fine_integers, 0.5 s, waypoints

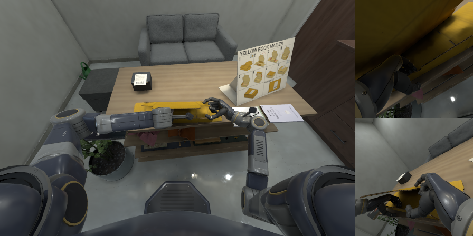R 486 -141 93, -2 98 -21, 99 5 15, 42, tips 15 8 117, 15 85 119, 6 44 74, -10 40 66, -22 39 60. L 461 39 17, 3 -1 -100, -100 -3 -3, 34, tips 15 -23 124, 21 -75 126, 4 -70 126, -13 -71 122, -28 -72 109. Base. Head 0 54. Camera 102 -1 553, 58 0 -81, 0 -100 0
48623,-14093,9326,-12551,-14943,-11864,4156,1523,799,11726,1523,8511,11860,618,4399,7377,-994,4006,6613,-2171,3913,6001,46135,3919,1700,-22476,21713,-441,3432,1452,-2316,12419,2109,-7482,12606,425,-7013,12554,-1277,-7058,12178,-2767,-7218,10946,0,0,0,-2,9510

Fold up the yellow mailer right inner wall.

48839,-13949,9131,-12562,-14891,-11783,4110,1473,769,11768,1526,8523,11862,616,4285,7442,-999,4013,6602,-2152,3913,6013,45947,4098,429,-22612,21847,51,3249,1466,-2313,12422,2085,-6385,12485,338,-7757,12740,-1274,-7035,12176,-2762,-7238,10946,-13,8,1,1,9506
